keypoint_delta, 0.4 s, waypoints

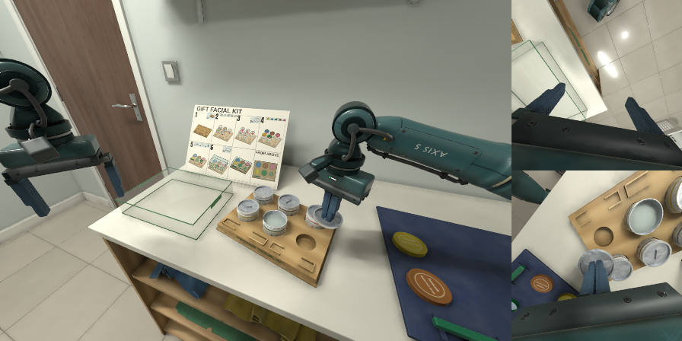R 165 286 303, 1 100 1, -66 0 76, 1. L -346 226 283, 0 100 0, -87 -1 -49, 110. Base. Camera 400, 0 49 87, 100 0 0

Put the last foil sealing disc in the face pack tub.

R394503546496500507498500495 L500500500500499500500499500 B500500500
